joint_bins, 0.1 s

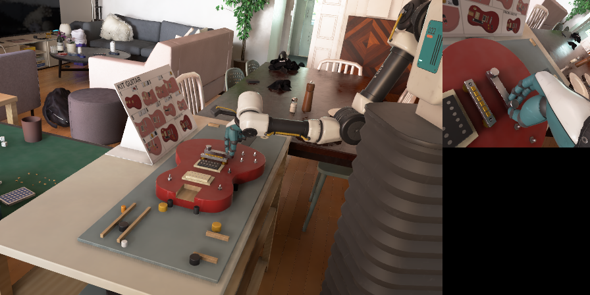R joints 17 -1 76 -37 -88 82, 470 -326 77, 1 1 -100, 13 -99 0, 11, tips 15 33 124, 25 59 125, 5 60 125, -10 43 56, -22 42 51. Torso joints 444. Base. Camera 607 865 604, -8 -91 -40, -100 5 9

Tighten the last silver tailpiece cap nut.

143 129 106 137 110 166 0 128 128 128 128 128 128 128 128 128 128 128 128 128 128 128 128 128 128 128
